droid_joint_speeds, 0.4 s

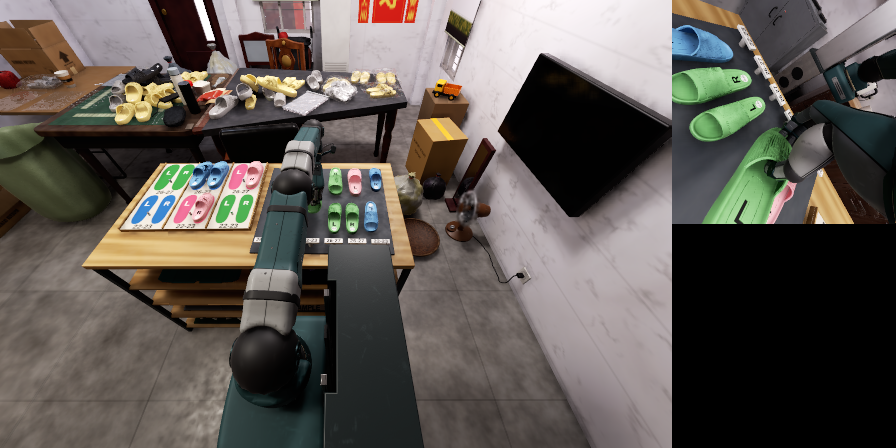R joints 93 70 33 113 160, 24 -576 106, 21 1 -98, -22 97 -4, 39, tips 15 19 124, 21 73 126, 4 73 126. Torso joints 599. Base. Head -90 50. Camera -60 96 746, 0 -64 -77, -100 0 0

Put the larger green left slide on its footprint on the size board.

[-0.03, -0.02, -0.19, -0.56, -1.57, 0.75, 0.000, 0.000, 0.000, -0.001, -0.003, 0.000, 0.000, -0.003, -0.002, 0.000, 0.000, 0.000, 0.000, 0.00, 0.00]
